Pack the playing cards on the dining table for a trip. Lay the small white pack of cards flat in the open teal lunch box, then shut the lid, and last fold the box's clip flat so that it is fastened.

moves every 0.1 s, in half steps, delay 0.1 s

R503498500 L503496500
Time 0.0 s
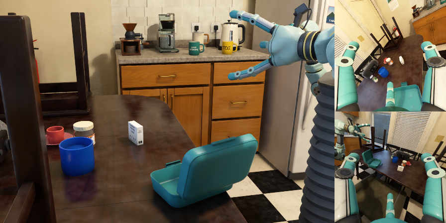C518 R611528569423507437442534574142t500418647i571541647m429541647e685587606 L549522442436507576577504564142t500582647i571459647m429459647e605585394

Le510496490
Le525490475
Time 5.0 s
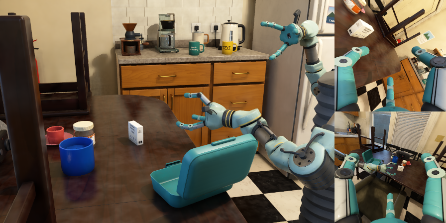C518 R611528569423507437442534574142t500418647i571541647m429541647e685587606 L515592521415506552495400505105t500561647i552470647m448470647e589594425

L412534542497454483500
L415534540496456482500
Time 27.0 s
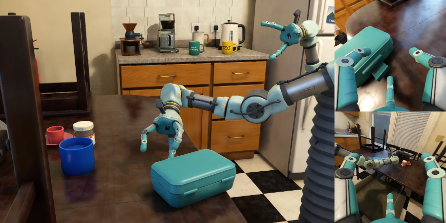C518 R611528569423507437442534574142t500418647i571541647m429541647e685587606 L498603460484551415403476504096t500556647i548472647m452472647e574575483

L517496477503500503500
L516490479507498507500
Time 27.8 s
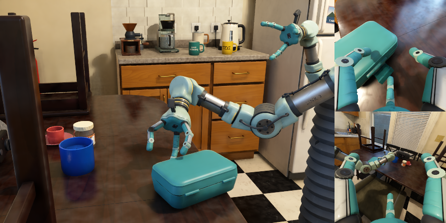C518 R611528569423507437442534574142t500418647i571541647m429541647e685587606 L503599454476565427409459493096t500556647i548472647m451472646e581585480

L518482476535492527500
L520482475537494525500
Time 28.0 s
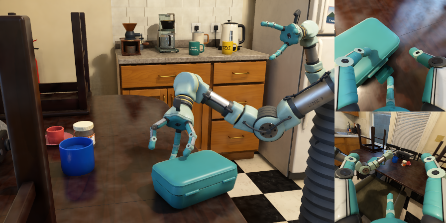C518 R611528569423507437442534574142t500418647i571541647m429541647e685587606 L504598452472570434413452486096t500556647i548472647m451472646e582587480

L517488475534496523500
L514492477531498520500m502500500
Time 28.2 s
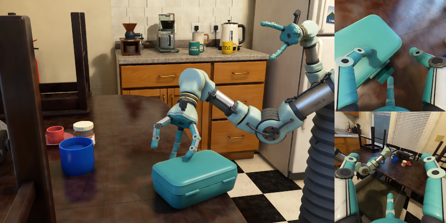C518 R611528569423507437442534574142t500418647i571541647m429541647e685587606 L505597451468574441417448479096t500556647i548472647m451472646e584589479

L511498483525500514500
L508500489518500510500
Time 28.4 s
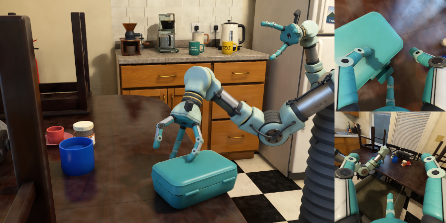C518 R611528569423507437442534574142t500418647i571541647m429541647e685587606 L506596449464577447420446475096t500556647i549474647m451472646e585590479

L504502493511500506500i500498500
Li500496500
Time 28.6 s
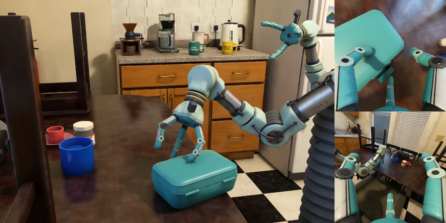C518 R611528569423507437442534574142t500418647i571541647m429541647e685587606 L507596449463578450421445473095t500556647i548476646m452472646e586591479

Lm501500500
Lt500496500i494499501m504502500
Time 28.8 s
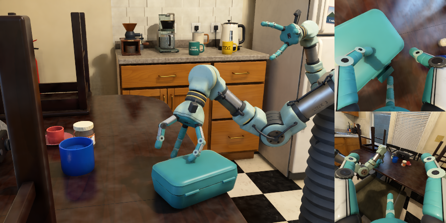C518 R611528569423507437442534574142t500418647i571541647m429541647e685587606 L507596449462579451421445472095t500556647i548476646m452472646e586591479

Lt500495500i493500501m505503500
Lm500501500
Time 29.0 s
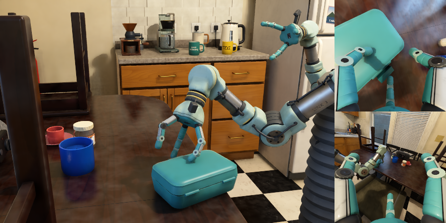C518 R611528569423507437442534574142t500418647i571541647m429541647e685587606 L507596449463579451421445472090t500553647i548476646m454473646e586591479

Lt500497500m499499500
Li495499500m504502500
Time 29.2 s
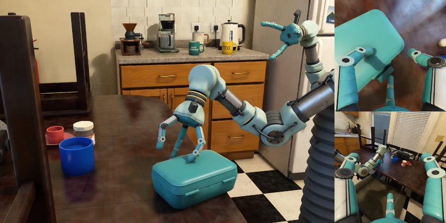C518 R611528569423507437442534574142t500418647i571541647m429541647e685587606 L507596449463579451421445472089t500551647i547477646m453473646e586591479

Lt500494499i489503499m511506499
Lt500489498i482506498m517510498
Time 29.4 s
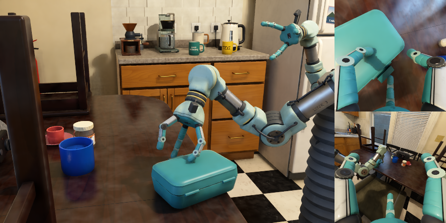C518 R611528569423507437442534574142t500418647i571541647m429541647e685587606 L507596449463579451421445472083t500549647i546478646m457476646e586591479

Lt500485498i478509497m519511497
Lt500503501i501495502m496497501
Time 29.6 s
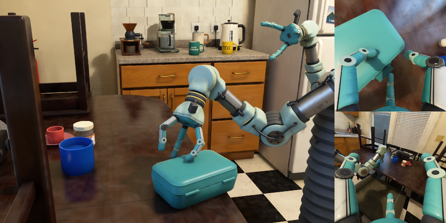C518 R611528569423507437442534574142t500418647i571541647m429541647e685587606 L506597449463579451421445472061t500540645i534484644m466482645e586591479

Li508490503m491493502
Li513487503m487491502
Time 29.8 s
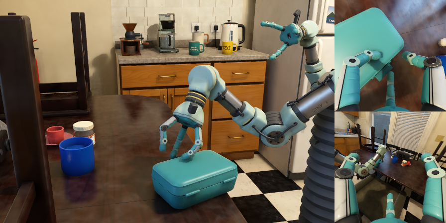C518 R611528569423507437442534574142t500418647i571541647m429541647e685587606 L506596449462579451421445472069t500545647i535484645m462478646e586591479

Li511487502m495497500
Li509487501
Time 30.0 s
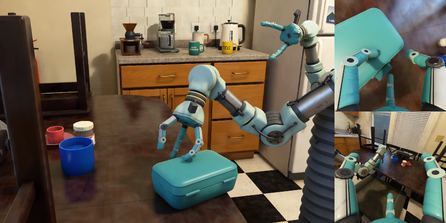C518 R611528569423507437442534574142t500418647i571541647m429541647e685587606 L506596449462579451421445472079t500547647i540481646m457475647e586591479

Li508487501m502501500
hold
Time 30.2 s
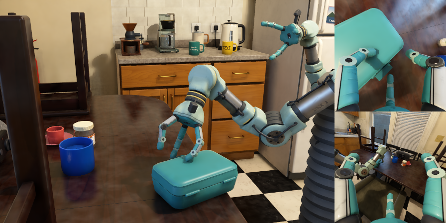C518 R611528569423507437442534574142t500418647i571541647m429541647e685587606 L506596449462579451421445472081t500548647i544479647m458475647e586591479

Lt500507500i511484499m495497500
Li511483499
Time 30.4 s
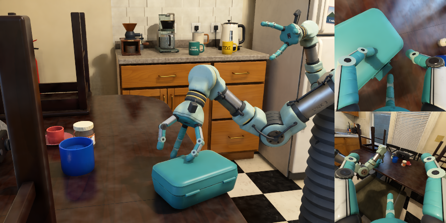C518 R611528569423507437442534574142t500418647i571541647m429541647e685587606 L506596449462579451421445472084t500549647i547477647m457475647e586591479

Li509483499
Lt500502500
